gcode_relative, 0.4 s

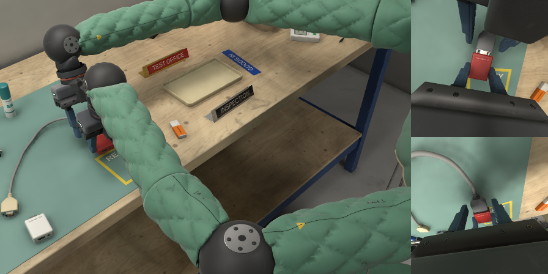R 921 -120 39, -22 31 -92, -81 -59 0, 54. L 885 -70 36, 16 -20 -97, -80 -61 0, 41. Camera 668 850 874, -2 -75 -66, -100 0 3

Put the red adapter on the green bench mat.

T1 G91 G1 X3.1 Y-18.6 Z43.0
T2 G91 G1 X0.0 Y0.0 Z0.0 A0.0 B0.0 C0.0 S30.9
